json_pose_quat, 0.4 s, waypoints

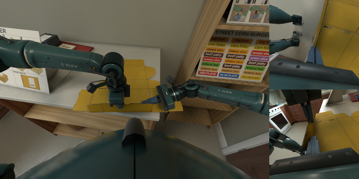R 379 -45 46, -13 93 -34, 99 14 0, 0. L 360 62 63, -2 0 -100, 100 0 -2, 3. Base. Head 0 50. Camera 106 0 472, 64 0 -77, 0 -100 0
{"right": {"position": [0.379, -0.045, 0.046], "rotation": [0.433, -0.537, -0.619, -0.375], "gripper": 0.000}, "left": {"position": [0.360, 0.062, 0.063], "rotation": [0.006, -0.707, -0.707, 0.006], "gripper": 0.003}, "base": [0.000, 0.000, 0.000], "head": [0.000, 0.874]}

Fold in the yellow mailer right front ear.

{"right": {"position": [0.375, -0.042, 0.046], "rotation": [0.437, -0.533, -0.619, -0.376]}, "left": {"position": [0.361, 0.061, 0.063], "rotation": [0.006, -0.706, -0.708, 0.008], "gripper": 0.000}, "head": [-0.002, 0.872]}
